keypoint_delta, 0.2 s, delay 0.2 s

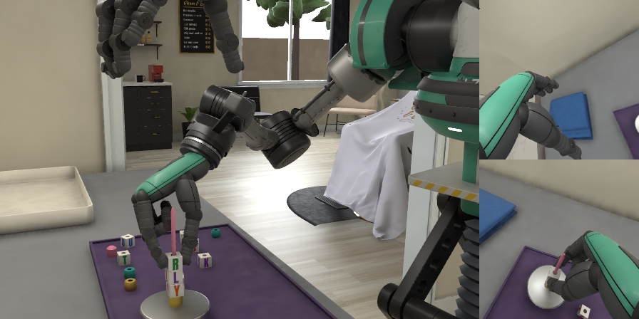R -86 244 573, 13 92 -36, -95 0 -33, 7, tips 15 29 125, 16 57 126, 7 45 63, -10 42 56, -22 42 51. L -55 2 439, 0 100 0, 84 0 54, 96, tips 15 12 123, 21 -106 124, 4 -106 125, -13 -107 122, -28 -104 102. Camera 337, 0 20 98, 100 0 0

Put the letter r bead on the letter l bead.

R500500500504501501495501498t500499500i500501500m500499500r500500500l500500500 L500500500
